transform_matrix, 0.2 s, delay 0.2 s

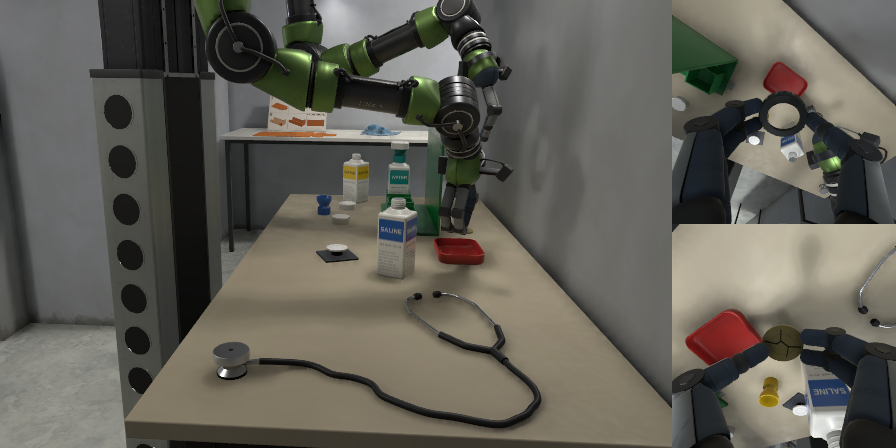R 503 18 86, 1 2 -100, -18 -98 -2, 30, tips 0 -24 129, 12 24 131, -12 23 130. L 501 153 253, 0 0 -100, 71 -71 0, 46, tips 0 32 145, 12 -31 146, -12 -31 146. Base. Camera 601 -959 344, -32 91 -25, 94 33 1
right matrix: 0.983 -0.181 0.006 0.503 -0.181 -0.983 0.017 0.018 0.003 -0.018 -1.000 0.086; gripper: 0.030; thumb: 0.000 -0.024 0.129; index: 0.012 0.024 0.131; middle: -0.012 0.023 0.130
left matrix: 0.708 0.706 -0.002 0.501 0.706 -0.708 -0.003 0.153 -0.004 0.001 -1.000 0.253; gripper: 0.046; thumb: 0.000 0.032 0.145; index: 0.012 -0.031 0.146; middle: -0.012 -0.031 0.146
base: 0.000 0.000 0.000

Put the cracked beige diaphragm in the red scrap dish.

right matrix: 0.983 -0.181 0.006 0.502 -0.182 -0.983 0.020 0.016 0.002 -0.021 -1.000 0.086; gripper: 0.015; thumb: 0.000 -0.020 0.127; index: 0.012 0.021 0.129; middle: -0.012 0.021 0.129
left matrix: 0.708 0.706 -0.002 0.500 0.706 -0.708 0.000 0.151 -0.001 -0.001 -1.000 0.253; gripper: 0.031; thumb: 0.000 0.019 0.142; index: 0.012 -0.021 0.145; middle: -0.012 -0.021 0.144
base: 0.014 0.047 0.009
